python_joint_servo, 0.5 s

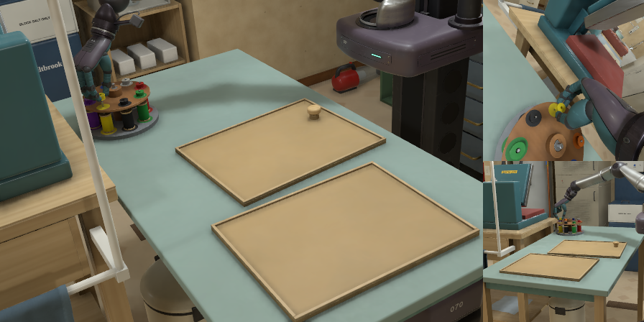R joints 42 71 35 43 -3 48 -57, 724 -272 896, 0 0 -100, 93 38 0, 15, tips 15 31 124, 24 61 125, 6 61 125, -10 42 56, -22 42 51. Torso joints 675. Base. Camera 1058 1156 1501, -38 -77 -51, -87 49 -10
arm.servo_j([0.740, 1.236, 0.614, 0.751, -0.053, 0.838, -0.990])
arm.gripper.move(0.015)
arm.move_thumb(0.015, 0.031, 0.124)
arm.move_index(0.024, 0.061, 0.125)
arm.move_middle(0.006, 0.061, 0.125)
arm.move_ring(-0.010, 0.042, 0.056)
arm.move_little(-0.022, 0.042, 0.051)
torso.move(0.675)
base.move(0.000, 0.000, 0.000)

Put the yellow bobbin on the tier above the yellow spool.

arm.servo_j([0.738, 1.238, 0.613, 0.755, -0.053, 0.831, -0.989])
arm.gripper.move(0.000)
arm.move_thumb(0.016, 0.042, 0.121)
arm.move_index(0.023, 0.056, 0.124)
arm.move_middle(0.006, 0.055, 0.123)
arm.move_little(-0.021, 0.041, 0.052)
